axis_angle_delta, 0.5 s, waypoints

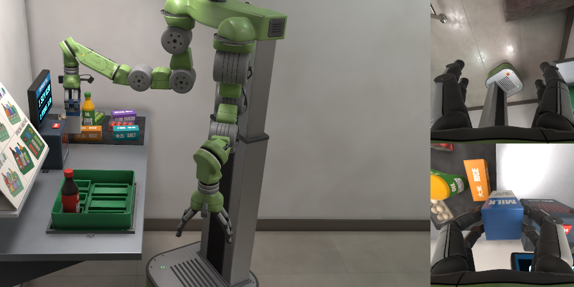R 434 -455 189, 1 -1 -100, 39 92 -1, 51, tips 18 -33 146, 18 34 146, -18 35 146, -18 -33 146. L 322 487 126, 0 0 -100, 79 -62 0, 126, tips 18 74 147, 18 -74 147, -18 -74 147, -18 74 147. Base. Camera 938 1430 968, -50 -75 -44, -85 52 8

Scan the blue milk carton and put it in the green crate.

right position: 2.5 17.5 -1.3; rotation: 0.34 0.13 -0.93 2.6; gripper: 3.6; thumb: 0.0 2.9 -1.0; index: 0.0 -4.1 -1.6; middle: 0.0 -4.1 -1.6; ring: 0.0 4.0 -1.6
left position: 0.0 0.0 0.0
base: 0.0 0.0 0.0
